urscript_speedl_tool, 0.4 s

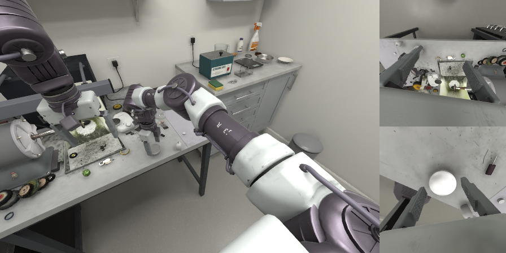R -177 583 495, 0 100 0, 25 0 97, 80. L -279 325 312, 2 100 8, -96 4 -28, 104. Camera 620, 0 67 74, 100 0 0

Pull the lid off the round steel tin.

speedl(in_tool([0.002, 0.001, 0.034, 0.00, 0.01, 0.00]), a=5) # right
rq_move(59) # right
speedl(in_tool([0.012, -0.009, 0.072, 0.10, -0.37, 1.05]), a=5) # left
rq_move(10) # left
